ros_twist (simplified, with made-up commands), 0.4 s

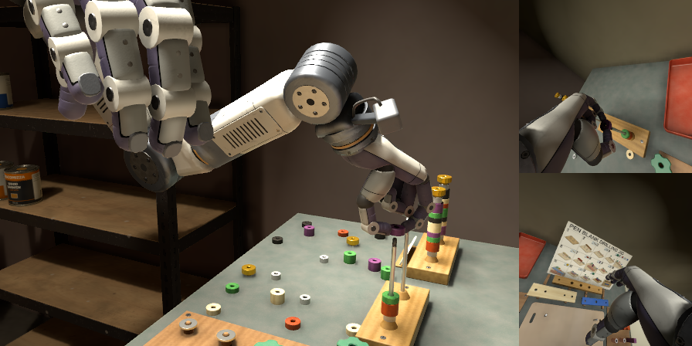R 633 53 355, 0 0 -100, 100 0 0, 96, tips 15 -12 123, 21 106 124, 4 106 125, -13 107 122, -28 104 102. L 564 458 150, 0 0 -100, -36 -93 0, 8, tips 18 -31 106, 18 -63 108, 7 -45 63, -10 -43 56, -22 -42 51. Camera 870 -72 387, -70 67 -25, 69 72 0

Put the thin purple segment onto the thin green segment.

right_twist: {linear: {x: 0.000, y: 0.000, z: 0.000}, angular: {x: 0.00, y: 0.00, z: 0.00}}
right_gripper: {position: 0.096}
right_thumb: {thumb_x: 0.000, thumb_y: 0.000, thumb_z: 0.000}
right_index: {index_x: 0.000, index_y: 0.000, index_z: 0.000}
right_middle: {middle_x: 0.000, middle_y: 0.000, middle_z: 0.000}
right_ring: {ring_x: 0.000, ring_y: 0.000, ring_z: 0.000}
right_little: {little_x: 0.000, little_y: 0.000, little_z: 0.000}
left_twist: {linear: {x: 0.000, y: 0.000, z: -0.019}, angular: {x: 0.00, y: 0.00, z: 0.00}}
left_gripper: {position: 0.000}
left_thumb: {thumb_x: 0.000, thumb_y: 0.000, thumb_z: 0.000}
left_index: {index_x: 0.000, index_y: 0.000, index_z: 0.000}
left_middle: {middle_x: 0.000, middle_y: 0.000, middle_z: 0.000}
left_ring: {ring_x: 0.000, ring_y: 0.000, ring_z: 0.000}
left_little: {little_x: 0.000, little_y: 0.000, little_z: 0.000}
